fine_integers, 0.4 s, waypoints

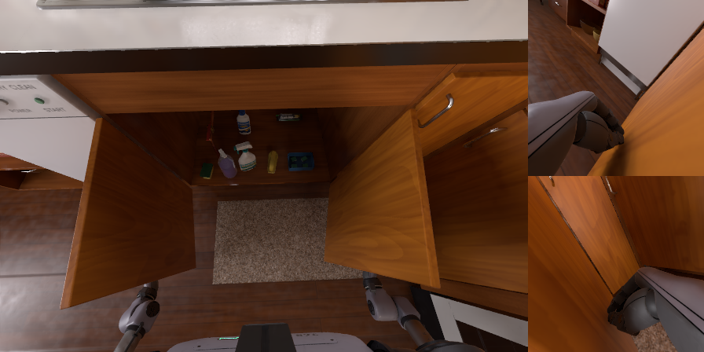R 207 -378 285, 69 54 -47, 61 -79 -1, 0, tips 15 41 123, 21 51 125, 5 50 125, -11 51 122, -29 52 109. L 184 409 246, 57 -60 -57, -54 -79 29, 0, tips 16 -45 124, 21 -55 126, 5 -51 125, -11 -51 122, -29 -52 109. Base. Camera 216 -2 1113, 37 -1 -93, -4 -100 0
20749,-37763,28511,-23097,-7806,-13741,0,1458,4148,12341,2075,5104,12517,500,4981,12468,-1108,5069,12180,-2913,5214,10946,18362,40883,24570,23415,-5345,10530,0,1561,-4537,12404,2116,-5546,12557,500,-5059,12523,-1110,-5092,12184,-2914,-5218,10922,0,0,0

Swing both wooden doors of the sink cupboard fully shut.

27920,-31060,28885,-23041,-7861,-14292,0,1568,4424,12252,2077,4833,12430,500,4872,12427,-1152,5060,12182,-2917,5209,10946,25408,33749,24992,22388,-6242,10959,52,1561,-4717,12314,2117,-5264,12469,500,-4962,12524,-1070,-5165,12120,-2898,-5217,10923,3,1,0
